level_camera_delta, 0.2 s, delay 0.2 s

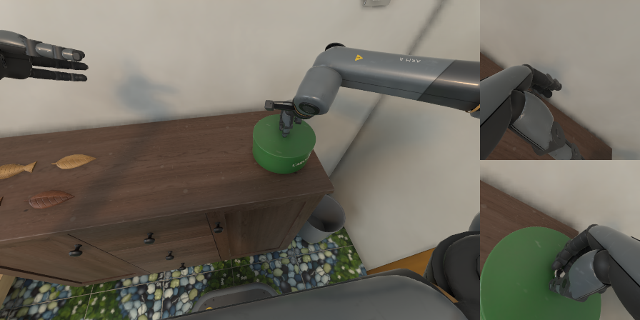R 140 413 450, -4 100 -1, 11 2 99, 11, tips 16 37 124, 25 64 125, 6 64 124, -14 43 56. L -316 167 385, 82 36 44, 56 -39 -73, 96, tips 17 13 122, 29 -106 124, 6 -107 125, -18 -107 121. Camera 519, 0 78 63, 100 0 0

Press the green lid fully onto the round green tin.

R500503501499500499507t500496500i500504500m500504500r500500500 L500501503500500500500
